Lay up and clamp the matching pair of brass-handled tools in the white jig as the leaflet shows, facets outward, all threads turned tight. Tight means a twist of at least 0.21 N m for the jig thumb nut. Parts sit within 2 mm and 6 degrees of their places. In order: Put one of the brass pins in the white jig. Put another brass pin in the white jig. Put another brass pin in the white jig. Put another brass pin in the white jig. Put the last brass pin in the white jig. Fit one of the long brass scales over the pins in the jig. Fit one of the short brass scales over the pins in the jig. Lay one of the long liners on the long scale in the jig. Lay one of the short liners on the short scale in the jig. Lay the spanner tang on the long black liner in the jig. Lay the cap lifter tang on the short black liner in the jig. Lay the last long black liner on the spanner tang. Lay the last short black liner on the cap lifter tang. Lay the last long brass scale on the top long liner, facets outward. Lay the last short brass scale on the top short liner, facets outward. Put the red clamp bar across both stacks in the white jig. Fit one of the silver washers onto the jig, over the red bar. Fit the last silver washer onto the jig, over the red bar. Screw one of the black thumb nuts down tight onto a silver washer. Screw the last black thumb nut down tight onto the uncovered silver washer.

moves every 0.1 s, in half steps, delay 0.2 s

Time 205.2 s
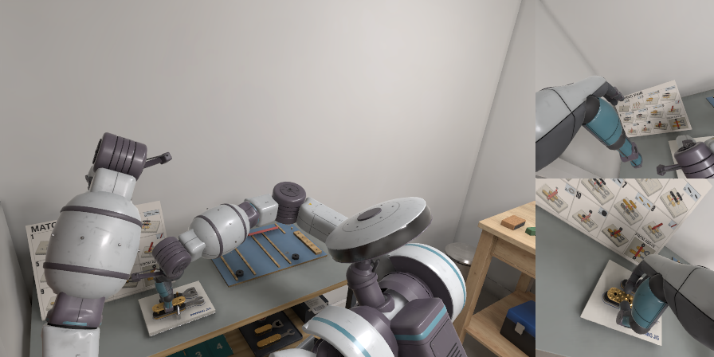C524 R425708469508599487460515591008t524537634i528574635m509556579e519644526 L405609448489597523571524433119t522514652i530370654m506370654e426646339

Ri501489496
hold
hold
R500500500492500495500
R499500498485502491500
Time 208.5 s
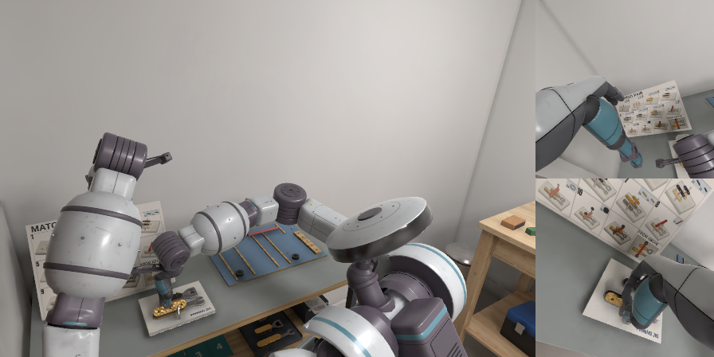C524 R425708468510597480460522589000t524551631i529563634m509556579e520646528 L405609448489597523571524433119t522514652i530370654m506370654e426646338

R501460502512496507500
R504452500520490513500i501488492
R507460500519490511500
R504480500510494505500e504474495
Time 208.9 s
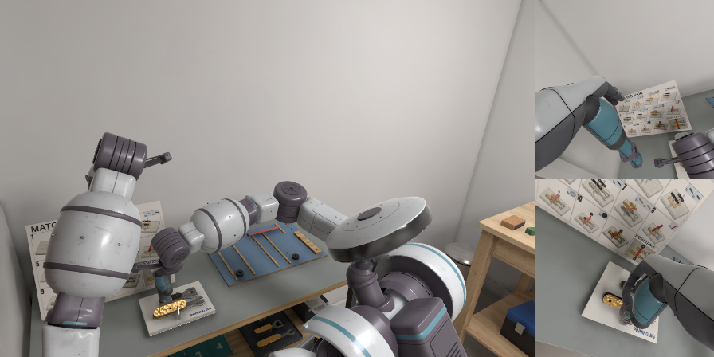C524 R425702469508599485458516589000t524551632i529564635m509556579e521640527 L405609448489597523571524433119t522514652i530370654m506370654e426646339

hold
R498502501i502489493m500500499
R498498501503500501500t502506497i502493495m500501497
R501486502509496506500t501501499i501498498
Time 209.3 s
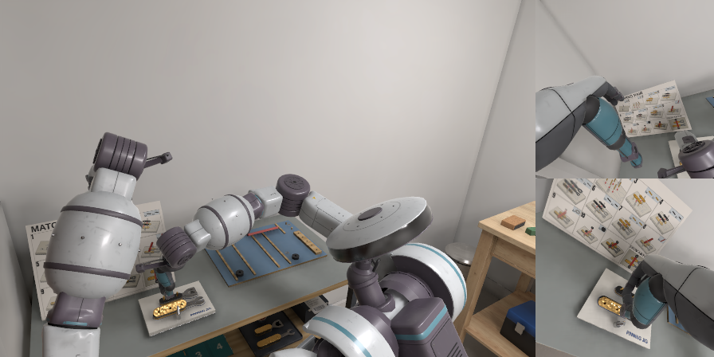C524 R425698469504600493454508588000t523551631i528564635m509556579e522637527 L405609448489597523571524433119t522514652i530370654m506370654e426646338

R504480502513494509500t501497500i500501499
R504486502510496505500m500498503
Rt500498501m500498506
Rm500498506
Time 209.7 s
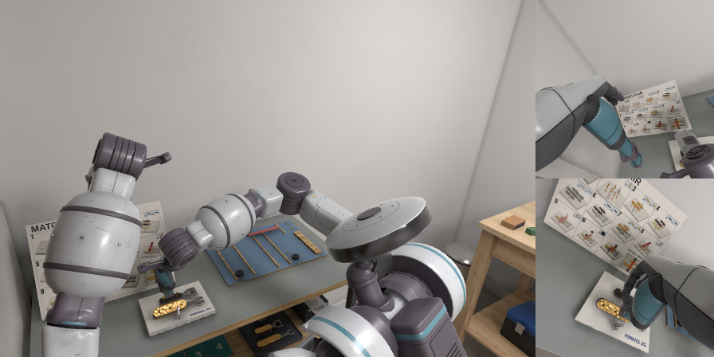C524 R426695470500600500451501587000t524549631i529566635m509557577e522634526 L405609448489597523571524433119t522514652i530370654m506370654e426646338

Rt500503499i500497498m500499505
Rt501509496i501492496
Rt502512494i502489494m500500499
Rt502506498i501494500m500500501
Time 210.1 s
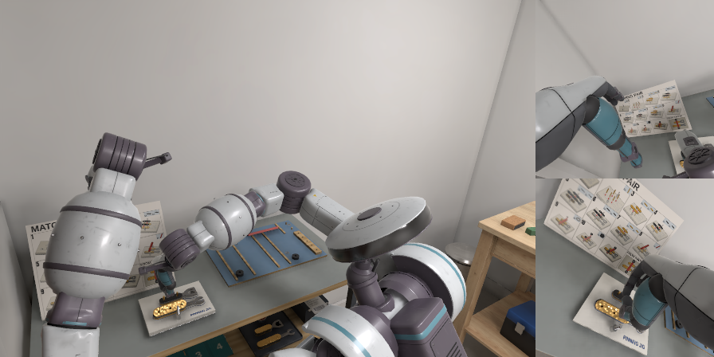C524 R425695470500600500451500587000t524549632i529565634m509554583e522633526 L405609448489597523571524433119t522514652i530370654m506370654e426646338

Rt501495510i496511514m499499518
Rt493466522i497533522m498512548
Rt491445519i504555517m499549565
Rt495446507i505552504m501574548
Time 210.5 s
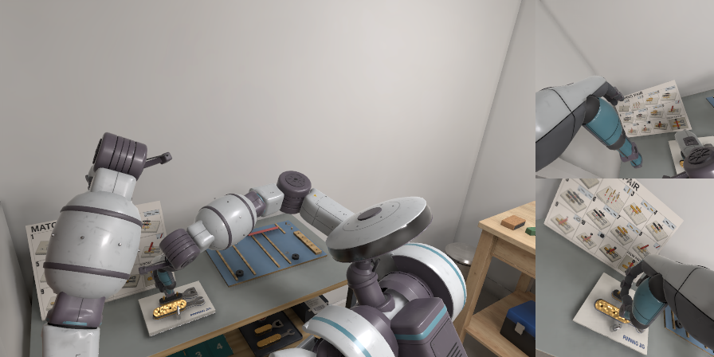C524 R425695470500600500451500587000t524547638i530570645m508552596e522633526 L405609448489597523571524433119t522514652i530370654m506370654e426646338

Rt501469498i503533496m502560519
Rt505486497m502529501
Rt503494499m501510499
hold
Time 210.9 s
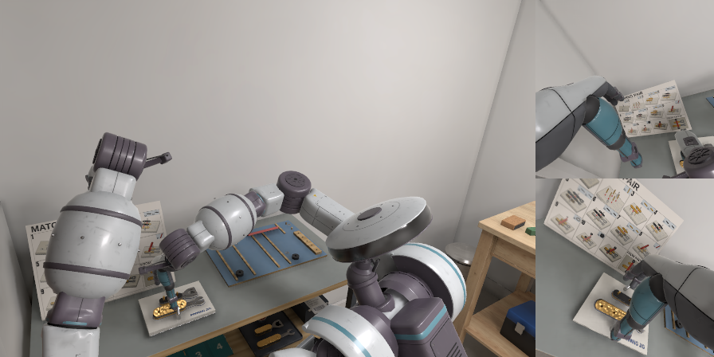C524 R425695470500600500451500587117t519489652i534629654m509624655e522633526 L405609448489597523571524433119t522514652i530370654m506370654e426646338

hold
Rt500501500i500499500
Ri500496501m500499500
R499504503493500497500t500505501i499492501m500495500
